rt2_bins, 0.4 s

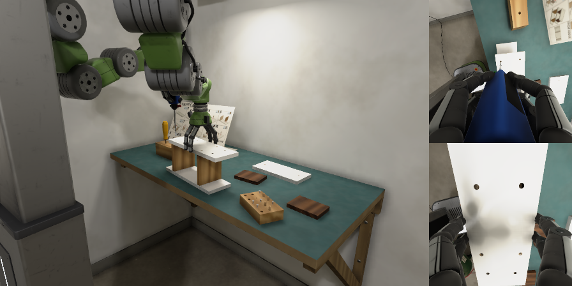R 578 127 165, 0 0 -100, 98 -21 0, 113, tips 19 -65 147, 18 64 148, -18 64 147, -18 -65 147. L 570 272 351, -1 -1 -100, 94 -35 -1, 18, tips 18 17 145, 18 -18 145, -18 -18 146, -18 18 146. Base. Camera -273 -617 503, 75 59 -28, 62 -79 0

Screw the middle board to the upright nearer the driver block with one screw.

0 127 127 122 128 128 128 57 128 128 128 128 128 128 128 128 128 128 128 128 127 128 122 128 128 128 249 128 128 128 128 128 128 128 128 128 128 128 128 128 128 128
